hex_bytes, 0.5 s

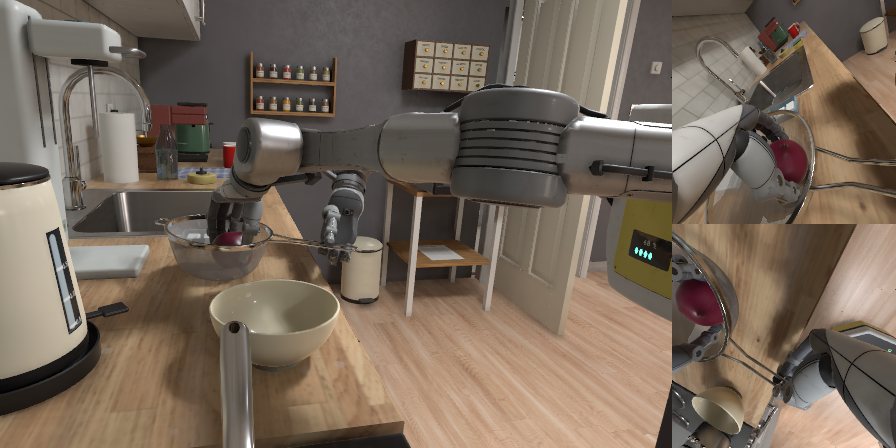R -2 240 741, -7 12 -99, -9 99 13, 0, tips 17 39 134, 24 55 135, 7 56 135, -11 55 132. L -164 255 764, -13 99 8, 54 13 -83, 66, tips 12 -9 134, 25 -89 135, 7 -93 136, -11 -89 131. Camera 298, 1 26 97, 100 -4 0

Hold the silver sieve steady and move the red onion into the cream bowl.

800800800800800800FFF8008008008008008008008008008008008007609C33BE7CF82781883480080080080280D8018018167F5800800800
